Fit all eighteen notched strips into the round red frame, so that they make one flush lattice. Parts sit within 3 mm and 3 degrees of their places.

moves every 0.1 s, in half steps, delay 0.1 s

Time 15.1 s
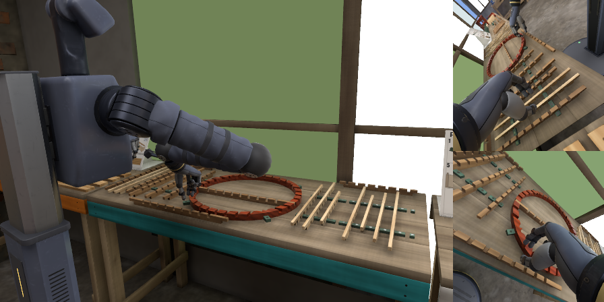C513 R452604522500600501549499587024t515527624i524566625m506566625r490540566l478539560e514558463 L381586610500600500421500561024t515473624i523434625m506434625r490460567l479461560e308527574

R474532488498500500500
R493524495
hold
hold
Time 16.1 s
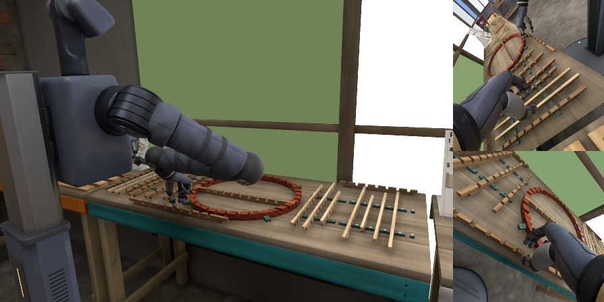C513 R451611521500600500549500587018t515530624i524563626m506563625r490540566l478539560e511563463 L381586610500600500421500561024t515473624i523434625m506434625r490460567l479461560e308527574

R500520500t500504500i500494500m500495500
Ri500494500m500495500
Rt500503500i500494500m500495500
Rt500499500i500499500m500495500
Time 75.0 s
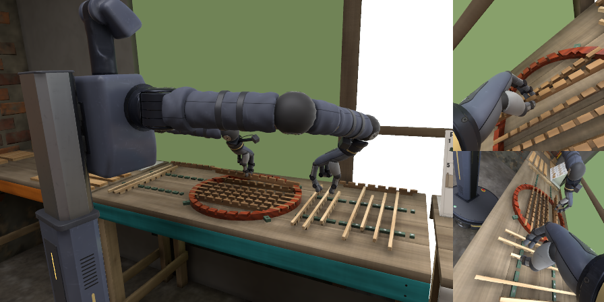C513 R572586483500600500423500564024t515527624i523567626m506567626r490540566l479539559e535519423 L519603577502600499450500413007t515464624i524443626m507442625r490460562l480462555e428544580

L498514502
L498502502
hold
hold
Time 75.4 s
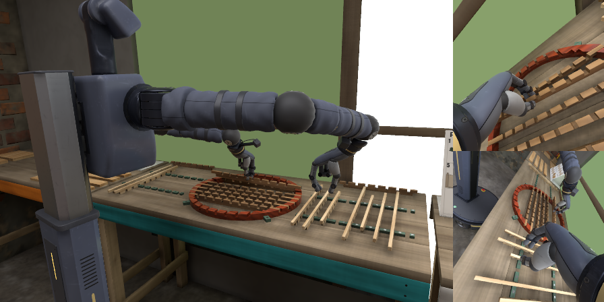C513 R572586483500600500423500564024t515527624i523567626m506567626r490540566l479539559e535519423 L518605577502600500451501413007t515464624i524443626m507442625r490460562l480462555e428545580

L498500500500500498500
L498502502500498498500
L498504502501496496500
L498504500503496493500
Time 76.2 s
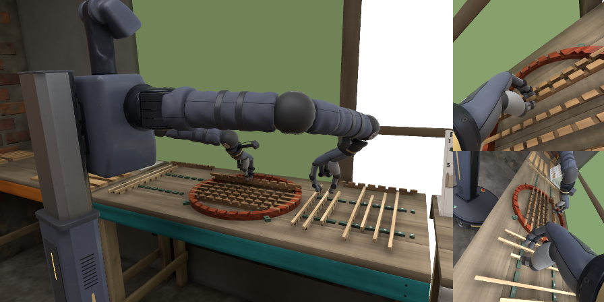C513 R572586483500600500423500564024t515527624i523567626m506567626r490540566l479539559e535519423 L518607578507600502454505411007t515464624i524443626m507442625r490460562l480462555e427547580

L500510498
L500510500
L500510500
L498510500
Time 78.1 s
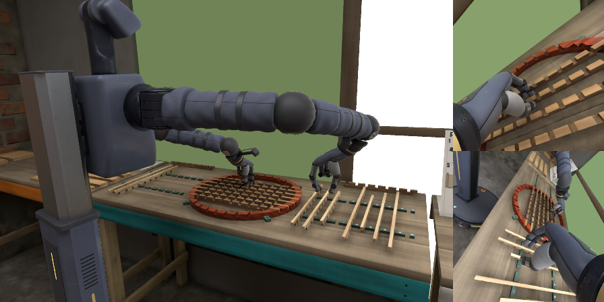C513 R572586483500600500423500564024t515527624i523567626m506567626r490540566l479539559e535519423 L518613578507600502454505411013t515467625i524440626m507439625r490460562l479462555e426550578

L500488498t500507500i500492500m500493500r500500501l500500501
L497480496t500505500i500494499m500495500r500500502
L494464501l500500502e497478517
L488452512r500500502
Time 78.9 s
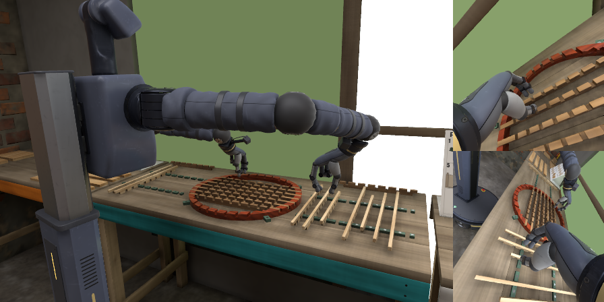C513 R572586483500600500423500564024t515527624i523567626m506567626r490540566l479539559e535520423 L506603592507600502454505412024t515473625i524433625m507433625r490460566l479462558e414544592

L424500597l500500501e417488549
L426498595l500500501e417488541
L426500595500500502500l500500501e420486535
L426500597e421488528
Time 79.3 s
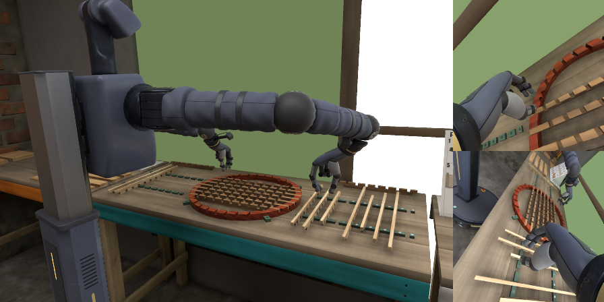C513 R572586483500600500423500564024t515527624i523567626m506567626r490540566l479539559e535519423 L489602613505600501453503412024t515473625i524433625m507433625r490460566l478462559e395541601

L426500597498502502500e427486524
L426500597499502504500l501499501e432482519
L426500597e437484514
L424500595500500502500e439488510
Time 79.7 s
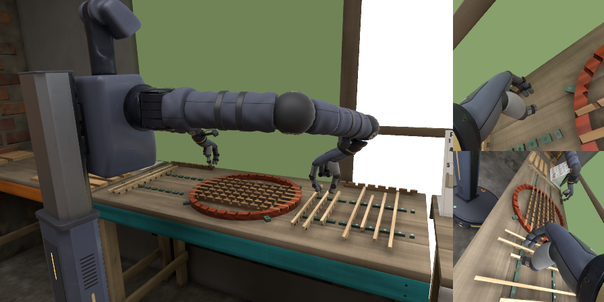C513 R572586483500600500423500564024t515527624i523567626m506567626r490540566l479539559e535520423 L473603634503600500452502412024t515473625i524433625m507433625r490460566l479461560e380538605

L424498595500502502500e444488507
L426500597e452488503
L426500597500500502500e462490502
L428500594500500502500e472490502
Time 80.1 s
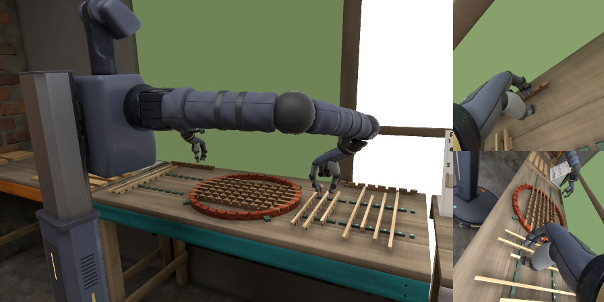C513 R572586483500600500423500564024t515527624i523567626m506567626r490540566l479539559e535519423 L456603656501600500451501413024t515473625i524433625m507433625r490460566l479461560e369535606

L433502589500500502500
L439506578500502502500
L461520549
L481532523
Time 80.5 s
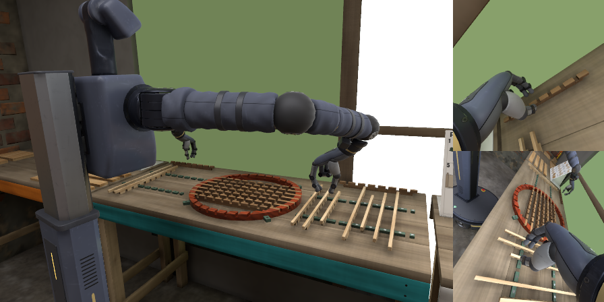C513 R572586483500600500423500564024t515527624i523567626m506567626r490540566l479539559e535520423 L443605672500600500450500413024t515473625i524433625m507433625r490460566l479461560e367536606

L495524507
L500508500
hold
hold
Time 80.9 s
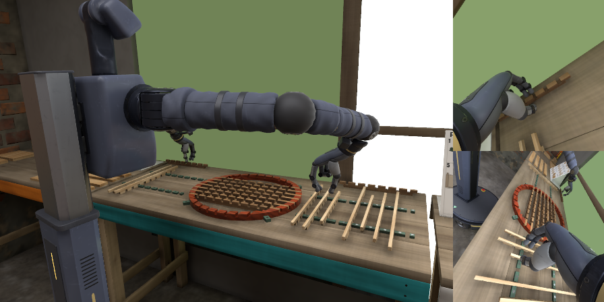C513 R572586483500600500423500564024t515527624i523567626m506567626r490540566l479539559e535520423 L443608673500600500450500413024t515473625i524433625m507433625r490460566l479461560e368537606

L479500520
L460500541500498500500
L454500546
L461500538
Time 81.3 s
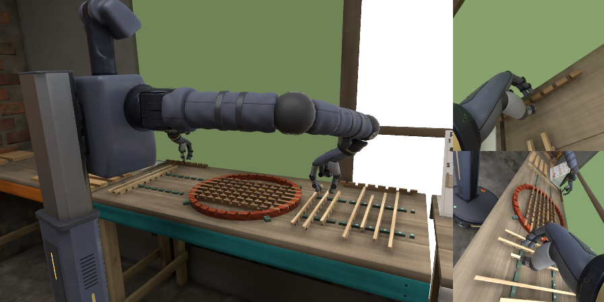C513 R572586483500600500423500564024t515527624i523567626m506567626r490540566l479539559e535520423 L436608679500600500451500413024t515473625i524433625m507433625r490460566l479461560e367537606

L477500522
L493500507
hold
hold
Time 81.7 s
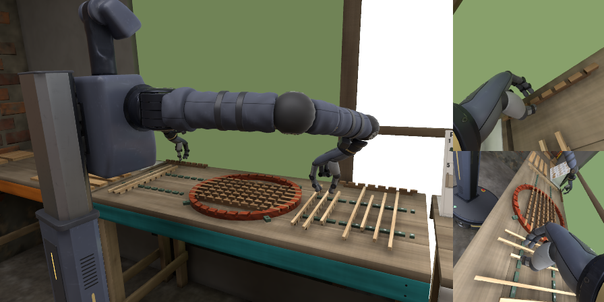C513 R572586483500600500423500564024t515527624i523567626m506567626r490540566l479539559e535520423 L433608682500600500451500413024t515473625i524433625m507433625r490460566l479461560e367538606

L502514500t500495500i500504500m500504500
L502526502500502500500t500494500i500505500m500505500
L500526502m500505500
L500518502t500495500i500505500m500505500
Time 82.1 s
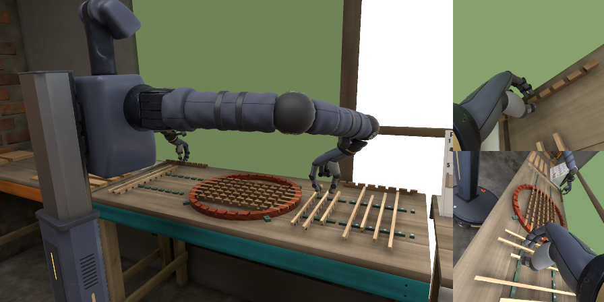C513 R572586483500600500423500564024t515527624i523567626m506567626r490540566l479539559e535520423 L433613683500600500450500413014t515467625i524438625m507438625r490460566l479461560e369540605

L500510500t500495500i500505500m500505500
Lt500495500i500505500m500505500
Lt500499500i499506500m500501500
Lt501492497i499503499m499503498l500500499
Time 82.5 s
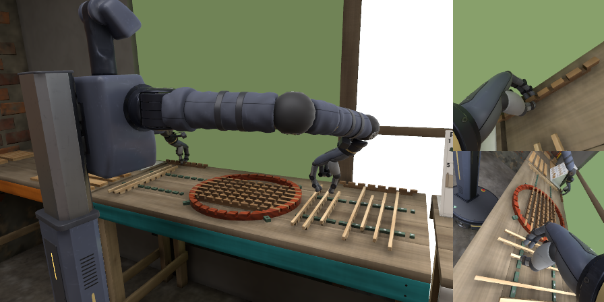C513 R572586483500600500423500564024t515527624i523567626m506567626r490540566l479539559e535520423 L433613683500600500450500413009t515466625i524442626m507442626r490460566l479461560e370541605

Lt502486495i498505498m499506497r500500497l500500497
Lt502480492i498507496m499508496
Lt502482493r500500497
Li499509497m500509496r500500497l501500498
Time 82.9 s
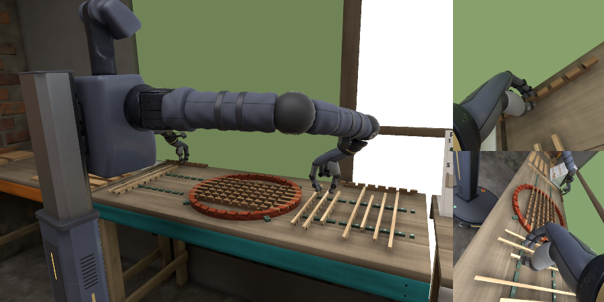C513 R572586483500600500423500564024t515527624i523567626m506567626r490540566l479539559e535520423 L433613683500600500450500413007t515464624i523441625m506442625r490460563l479461557e370541605

Lt502483494l501501498
hold
Ll501501499
hold
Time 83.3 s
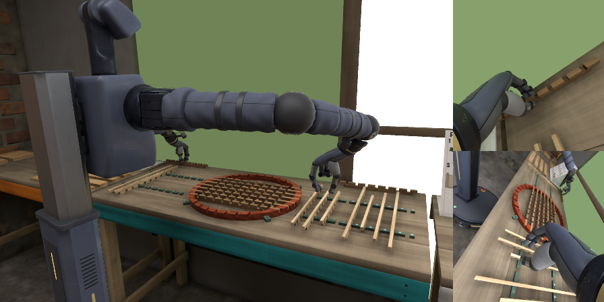C513 R572586483500600500423500564024t515527624i523567626m506567626r490540566l479539559e535520423 L433613683500600500450500413007t515464624i524442626m507442625r491460561l480462555e370541605

hold
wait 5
L500474500e493480505
L501448496
L508434472
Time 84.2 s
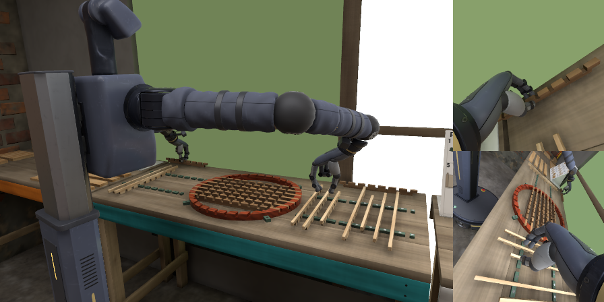C513 R572586484500600500423500564024t515527624i523567626m506567626r490540566l479539559e535519423 L433608683500600500450500413007t515464624i524442626m507442625r491460561l480462555e367537606

L518436445
L530456418
L539486397
L541500388
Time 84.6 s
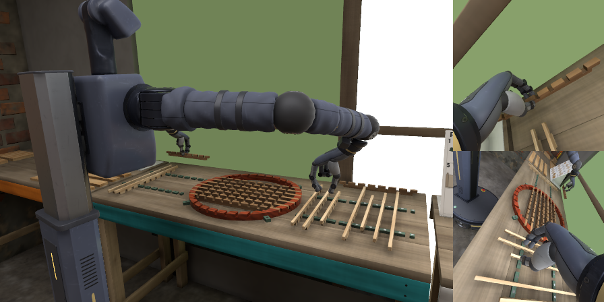C513 R572586483500600500423500564024t515527624i523567626m506567626r490540566l479539559e535519423 L439598666500600501450501413007t515464624i524442626m507442625r491460561l480462555e358532606

L541502386e488498498
L541500386e500500500
L541500386e510506500
L543500386e518510501
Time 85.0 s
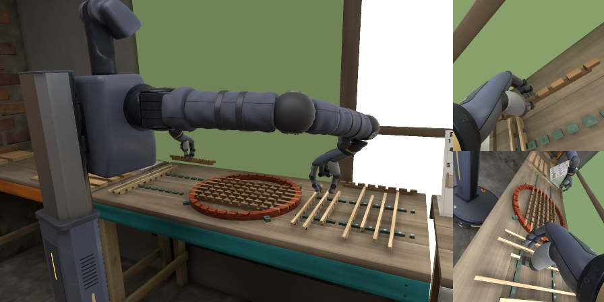C513 R572586483500600500423500564024t515527624i523567626m506567626r490540566l479539559e535519423 L450599637501600501450501413007t515464624i524442626m507442625r491460561l480462555e357533606

L543500388e529514502
L541502388498500500500e539514502
L541500388
L541500388498500500500
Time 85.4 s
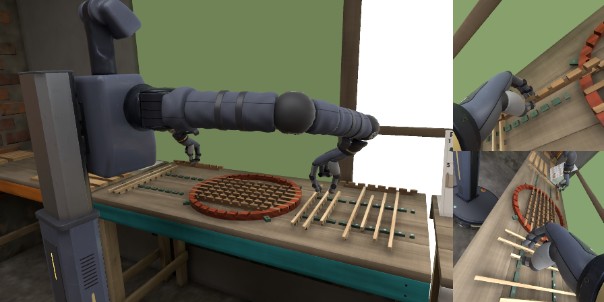C513 R572586483500600500423500564024t515527624i523567626m506567626r490540566l479539559e535519423 L458599616501600500450501413007t515464624i524442626m507442625r491460561l480462555e366536606

L541500388
L539500387e570522493
L539500387e577522488
L541500388500500498500e584524481
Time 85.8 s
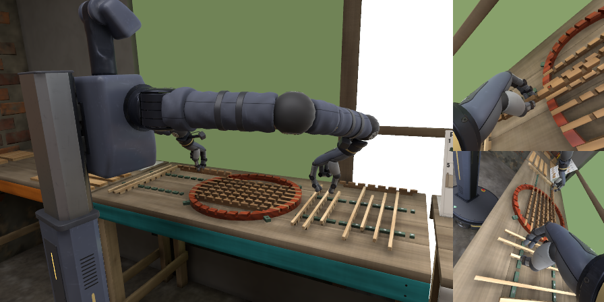C513 R572586483500600500423500564024t515527624i523567626m506567626r490540566l479539559e535520423 L467599591501600500450500413007t515464624i524442626m507442625r491460561l480462555e381542604

L541500388e589528472
L541500388498500500500e592526465
L541500388e594524457
L539500389e593524449
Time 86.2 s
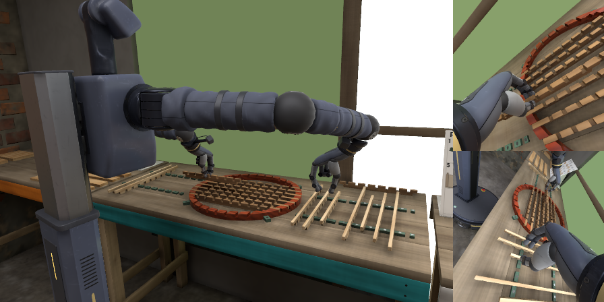C513 R572586483500600500423500564024t515527624i523567626m506567626r490540566l479539559e535519423 L476599566501600499450500413007t515464624i524442626m507442625r491460561l480462555e401548597

L539500389e592526439
L541500388e589524432
L541500388e584520426
L537504397e571516426
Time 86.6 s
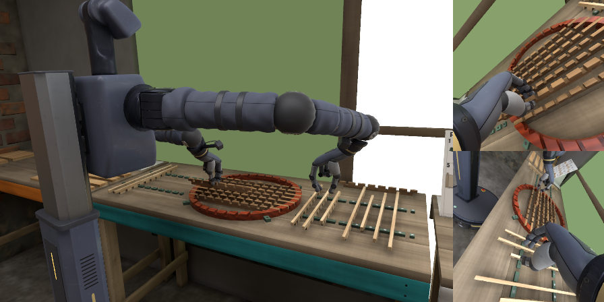C513 R572586483500600500423500564024t515527624i523567626m506567626r490540566l479539559e535520423 L486599541501600499450500413007t515464624i524442626m507442625r491460561l480462555e421553582

L531510412500500498500e556516431
L518524447
L507534479e502526475
L501524496e492522489
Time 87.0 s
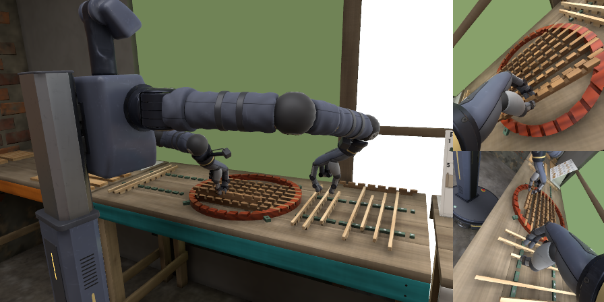C513 R572586483500600500423500564024t515527624i523567626m506567626r490540566l479539559e535520423 L490604528502600499451500413007t515464624i524442626m507442625r491460561l480462555e428557571

hold
hold
hold
hold
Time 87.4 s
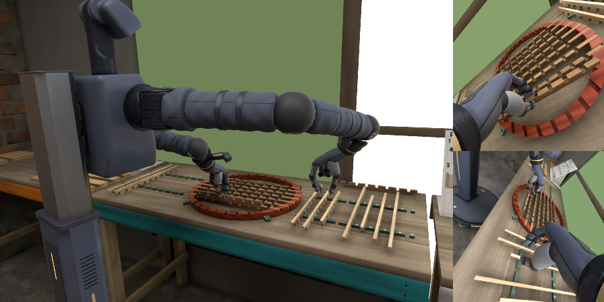C513 R572586483500600500423500564024t515527624i523567626m506567626r490540566l479539559e535519423 L490605528502600499450500413007t515464624i524442626m507442625r491460561l480462555e428558570

L498504502502500500500
L498506500504498499500e496514490
L500506498506498497500e496522484
L500506498508498497500e496520486
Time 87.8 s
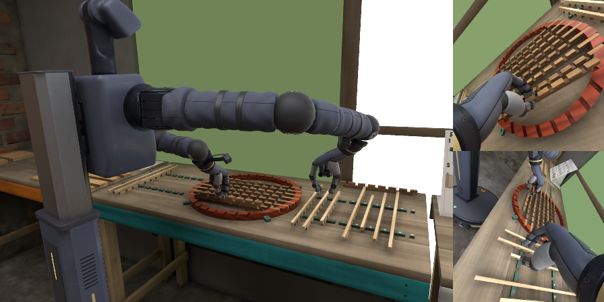C513 R572586483500600500423500564024t515527624i523567626m506567626r490540566l479539559e535519423 L490606528503600502451503413007t515464624i524442626m507442625r491460561l480462555e427561569

L500510498
L500510500e493516491
L498510500e489520492
L498510500e491518493
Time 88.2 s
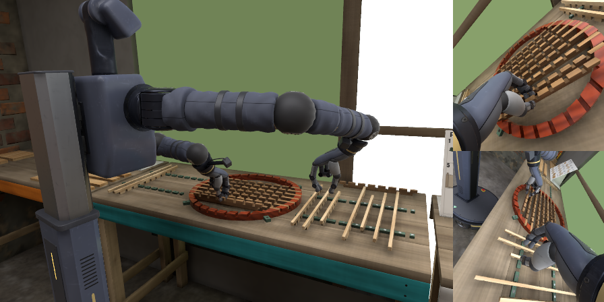C513 R572586483500600500423500564024t515527624i523567626m506567626r490540566l479539559e535519423 L490608528503600504452505413007t515464624i524442626m507442625r491460561l480462555e426565567

L500510500
L500510500
L500510500
L500510500
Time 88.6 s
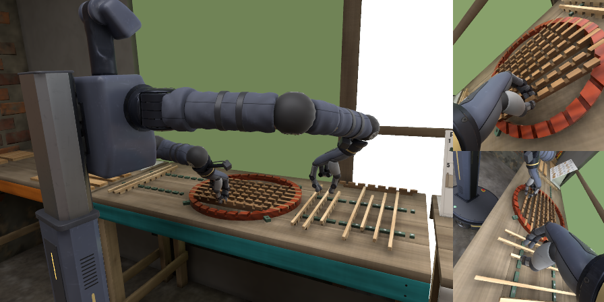C513 R572586483500600500423500564024t515527624i523567626m506567626r490540566l479539559e535520423 L490610528503600504452505413007t515464624i524442626m507442625r491460561l480462555e425566566

L498510500
L498510500e489516494
L500512500e486520490
L500510500e489516492
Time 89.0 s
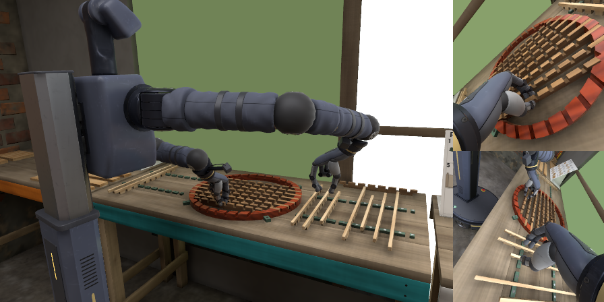C513 R572586483500600500423500564024t515527624i523567626m506567626r490540566l479539559e535519423 L490613528504600504452505413007t515464624i524442626m507442625r491460561l480462555e423569565

hold
hold
Lt501487496i499506498m499507497l500501500
Lt500496499i500502499m500502499l500501500
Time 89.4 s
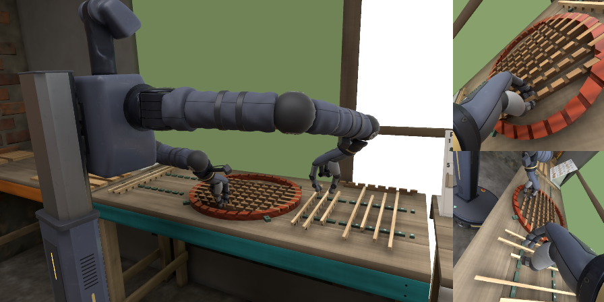C513 R572586483500600500423500564024t515527624i523567626m506567626r490540566l479539559e535519423 L490613528504600504452505413007t515464624i524442626m507442625r491460561l480462555e422570564

Lt500501500i500499500m500499500l500499500
Lt500502500i500498500m500498500l500499500
L498496500t500503500i500497500m500497500
L498492500t500504500i500496500m500496500
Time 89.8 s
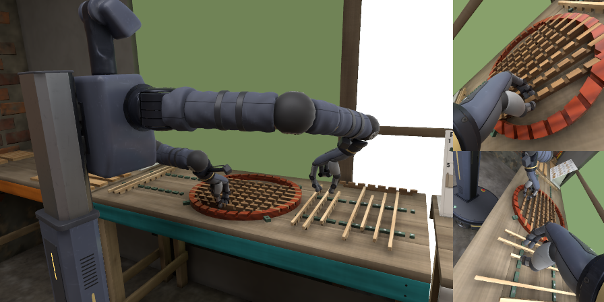C513 R572586483500600500423500564024t515527624i523567626m506567626r490540566l479539559e535519423 L490613528504600504452505413012t515467624i525440626m507440625r490460561l479461555e422570564

L498488498t500506500i499493500m500494500r500500502l500500502
L497480496i499495500r500500503
L498464498r500499503
L491452507500504500500m499499500r500500502l500500502
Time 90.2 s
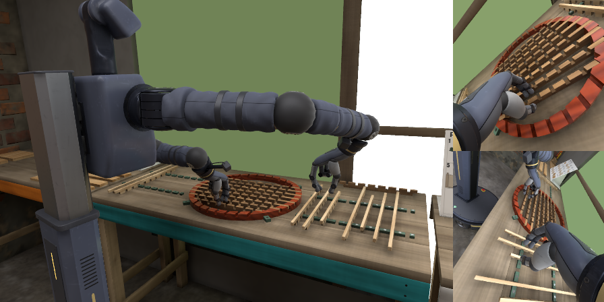C513 R572586483500600500423500564024t515527624i523567626m506567626r490540566l479539559e535519423 L490608527504600504452505413023t514472624i524434626m507434625r491460563l479462557e423569564

L465456538500518500500r500500502
L438468568498534502500e431474600
L424476585498542502500r500500502l500500501e401464617
L421482589498544500500e378456612
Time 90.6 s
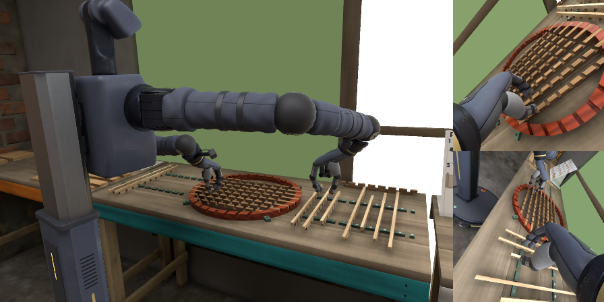C513 R572586484500600500423500564024t515527624i523567626m506567626r490540566l479539559e535520423 L476600542504600502430504428024t514473624i524434626m506434625r491460566l478462559e410563583

L420486587500544500500l500499501e360446603
L420486587500544502500e349438584
L420486587498544502500e338428564
L419486590498544502500e331420543
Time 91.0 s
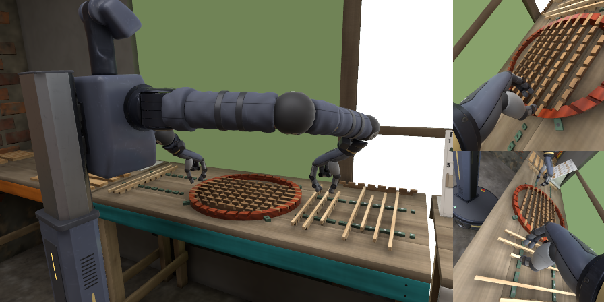C513 R572586483500600500423500564024t515527624i523567626m506567626r490540566l479539559e535520423 L461597559504600501412504452024t514473624i524434626m506434625r491460566l478461559e377550602

L419486590500544502500e335418518
L419488588500544502500e347418495
L420488587498544502500e363418481
L422486587498544502500e386426471
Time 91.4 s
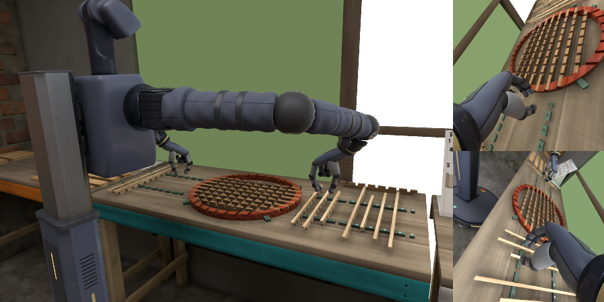C513 R572586483500600500423500564024t515527624i523567626m506567626r490540566l479539559e535519423 L442594578502600500401502484024t514473624i524434626m506434625r491460566l478461559e343532602

L430486582500540500500e414440469
L436488573500536500500
L438490570500536502500
L438490570500536502500
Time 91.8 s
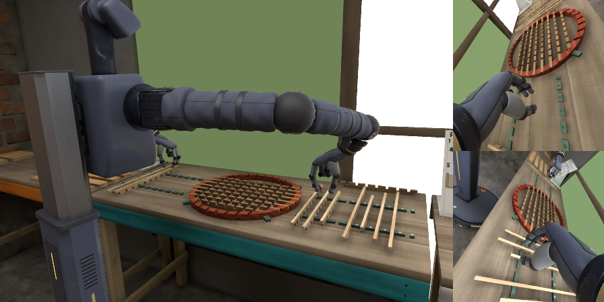C513 R572586483500600500423500564024t515527624i523567626m506567626r490540566l479539559e535519423 L427592595501600500401501512024t514473624i524434626m506434625r491460566l478461559e327522595

L434488573500538500500
L429488578500542500500
L425486580500544502500
L427486578500544502500
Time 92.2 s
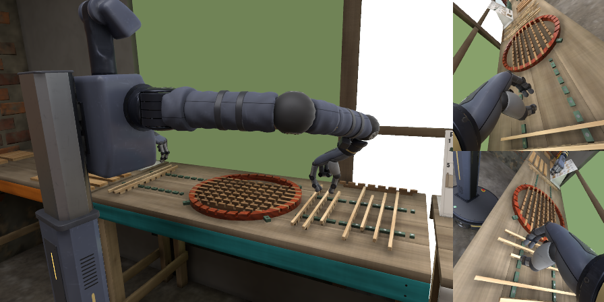C513 R572586483500600500423500564024t515527624i523567626m506567626r490540566l479539559e535519423 L412589613501600500409501541024t514473624i524434626m506434625r491460566l478461559e323521592

L434488573500540502500
L446492559500532502500
L462494542500524502500
L479496521500514502500
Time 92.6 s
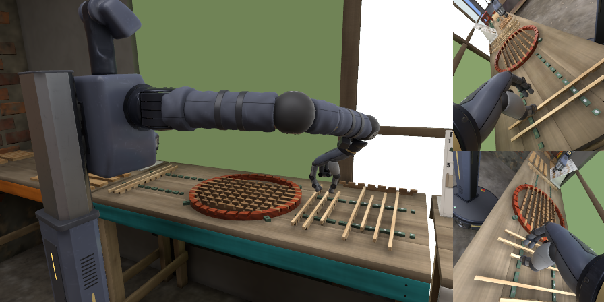C513 R572586483500600500423500564024t515527624i523567626m506567626r490540566l479539559e535519423 L399586627500600499422501563024t514473624i524434626m506434625r491460566l478461559e325522594

hold
L500500500
hold
hold
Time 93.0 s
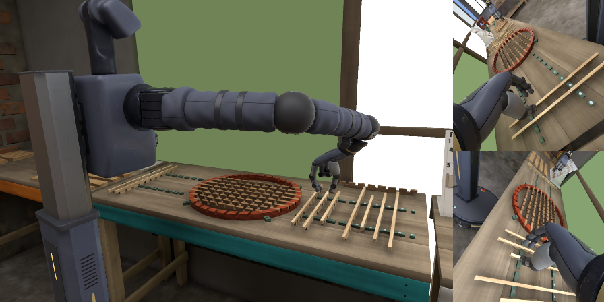C513 R572586483500600500423500564024t515527624i523567626m506567626r490540566l479539559e535519423 L399586627500600500423500564024t514473624i524434626m506434625r491460566l478461559e326522594

B500500495
B500500486
B500500475
R501500496 L504498497 B500500466
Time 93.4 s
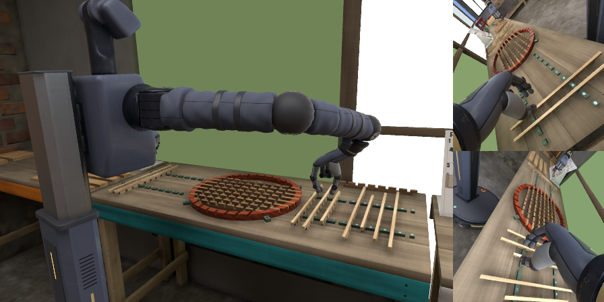C513 R572586477500600500426500567024t515527624i523567626m506567626r490540566l479539559e533519418 L404586627500600500426500567024t514473624i524434626m506434625r491460566l478461559e330522597

B500500457
L502500500 B500500449
R500500498 B500500442
B500500436
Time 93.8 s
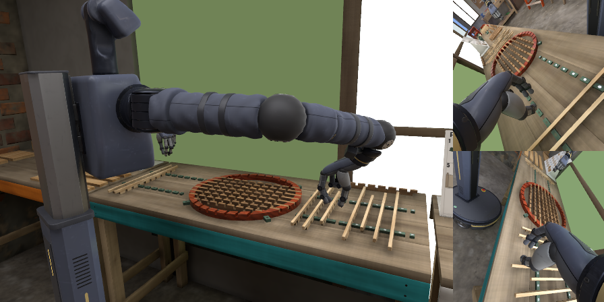C513 R570586451500600500437500577024t515527624i523567626m506567626r490540566l479539559e522519399 L428586625500600500437500577024t514473624i524434626m506434625r491460566l478461559e350522607

B500500431
L502498498 B500500426
R500500498 B500500423
B500500422
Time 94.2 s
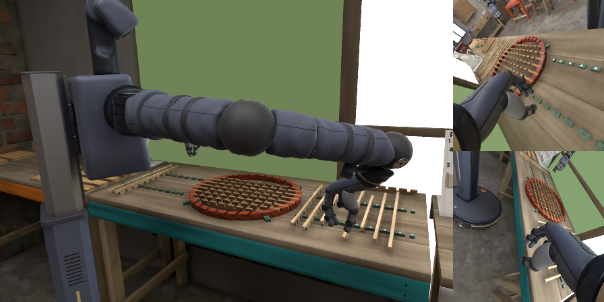C513 R560586414500600500456500590024t515527624i523567626m506567626r490540566l479539559e502519374 L461586616500600500455500590024t514473624i524434626m506434625r491460566l478461559e381522616

L500500500 B500500421
B500500422
B501500424
B501500427
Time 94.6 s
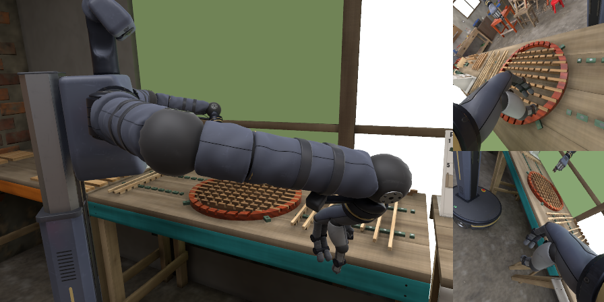C513 R538586375500600500481500598024t515527624i523567626m506567626r490540566l479539559e474519354 L496586596499600500481500598024t514473624i524434626m506434625r491460566l478461559e415522617

B500500431
B500500437
L498498500500500498500 B500500445
L498500502 B500500452
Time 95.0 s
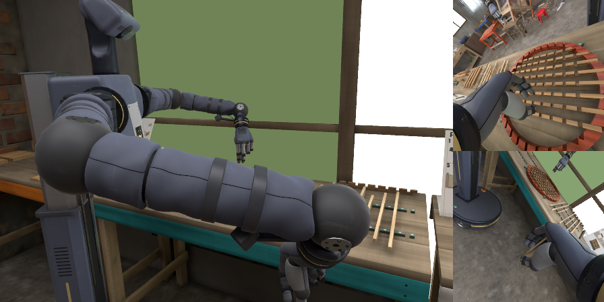C513 R519586353500600500498500600024t515527624i523567626m506567626r490540566l479539559e449519342 L515586578500600500498500600024t514473624i524434626m506434625r491460566l478461559e442522613

R501500504 B500500460
B500500469
L498500502 B500500479
R502498502 B500500489
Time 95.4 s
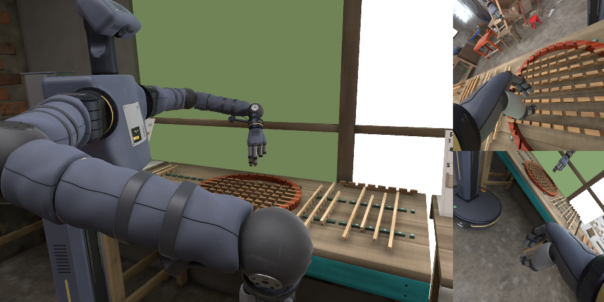C513 R506586343500600500508500600024t515527624i523567626m506567626r490540566l479539559e435519338 L524586567500600500508500600024t514473624i524434626m506434625r491460566l478461559e455522608

L499500504 B503500496
B511500500
B524500500
B537500500
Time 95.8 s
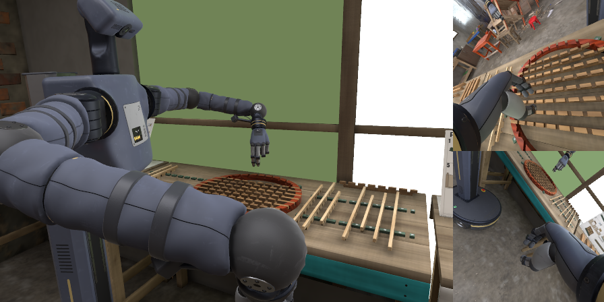C513 R512585342501600500509500600024t515527624i523567626m506567626r490540566l479539559e440519338 L531586566501600500508500600024t514473624i524434626m506434625r491460566l478461559e461522608

B547500499
B555500499
B559500499
L500500500 B561500499
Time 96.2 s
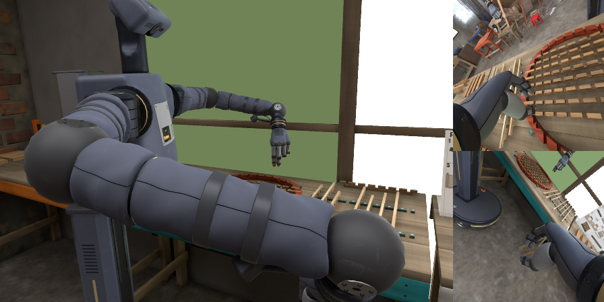C513 R537586340500600500509500600024t515527624i523567626m506567626r490540566l479539559e463519336 L556586564500600500508500600024t514473624i524434626m506434625r491460566l478461559e484522606

B559500499
B555500499
B547500499
B537500500
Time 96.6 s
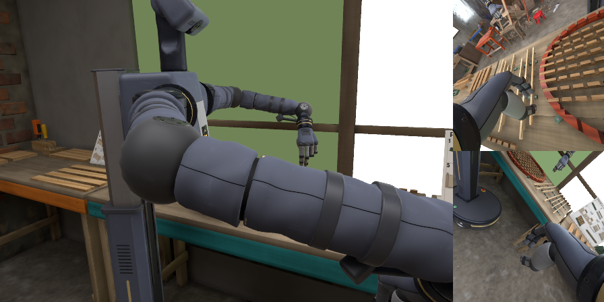C513 R560586338500600500509500600024t515527624i523567626m506567626r490540566l479539559e487519334 L580587562500600500509500600024t514473624i524434626m506434625r491460566l478461559e509522603

B525500500
B512500500
B503500503
B499500510
